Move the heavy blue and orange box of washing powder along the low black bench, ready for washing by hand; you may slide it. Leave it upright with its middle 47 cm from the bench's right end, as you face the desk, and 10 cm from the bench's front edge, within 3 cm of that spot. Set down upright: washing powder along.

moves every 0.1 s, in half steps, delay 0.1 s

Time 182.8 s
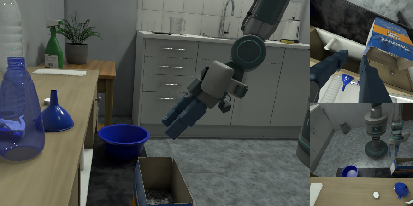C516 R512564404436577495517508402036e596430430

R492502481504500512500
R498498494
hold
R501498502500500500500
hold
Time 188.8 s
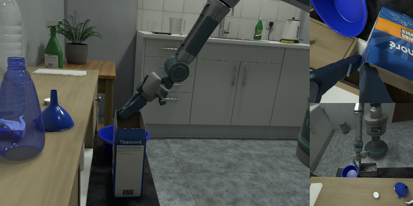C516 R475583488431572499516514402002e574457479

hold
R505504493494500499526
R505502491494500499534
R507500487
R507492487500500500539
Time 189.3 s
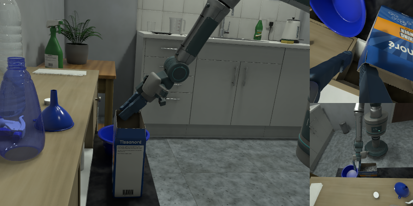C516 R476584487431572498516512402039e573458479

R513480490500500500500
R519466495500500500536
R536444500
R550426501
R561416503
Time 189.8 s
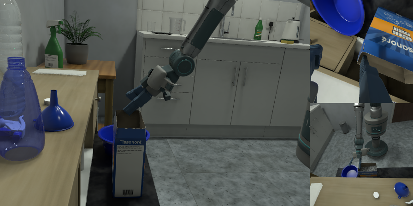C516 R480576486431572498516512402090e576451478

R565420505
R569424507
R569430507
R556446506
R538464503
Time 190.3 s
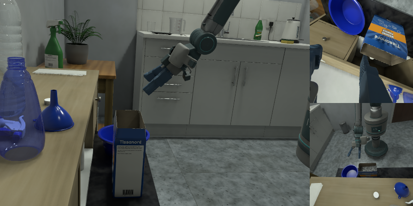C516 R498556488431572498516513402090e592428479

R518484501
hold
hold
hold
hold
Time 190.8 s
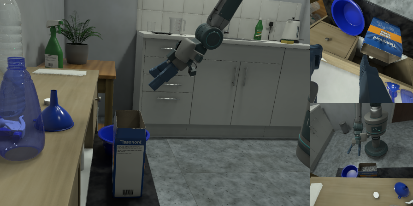C516 R500554488431573498516512402090e594426479

hold
hold
R502496496
hold
hold
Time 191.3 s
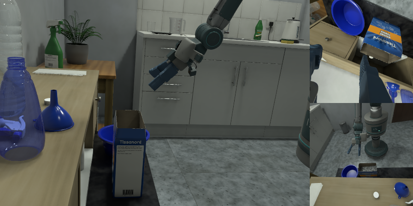C516 R500554488431573498516512402090e594426479

hold
hold
hold
hold
hold
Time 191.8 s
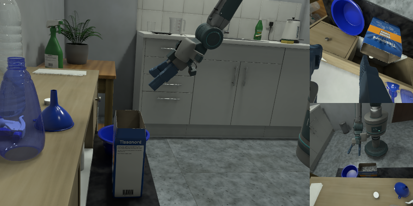C516 R500554488431573498516512402090e594425479

hold
hold
hold
hold
hold
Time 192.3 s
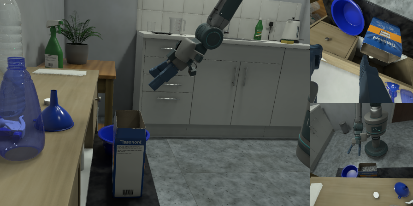C516 R500554488431573498516512402090e594425479

hold
hold
hold
hold
hold
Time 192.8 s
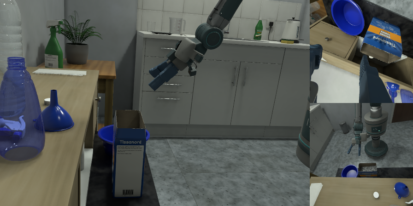C516 R500554488431573498516512402090e594425479

done
